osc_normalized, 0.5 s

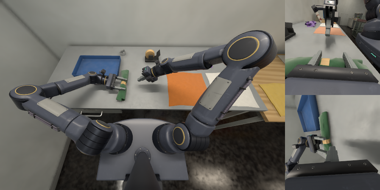R 440 22 934, 7 74 -67, -7 -67 -74, 0. L 422 132 899, -9 -97 -24, -100 9 0, 70. Base. Head 0 63. Camera 36 1 1488, 45 0 -89, 0 -100 0

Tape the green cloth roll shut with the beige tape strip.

[0.000, 0.000, 0.000, 0.000, 0.000, 0.000, 1.00, -0.010, -0.102, -0.013, 0.000, 0.000, 0.000, -0.28, 0.000, 0.000, 0.000, 0.000, 0.000]
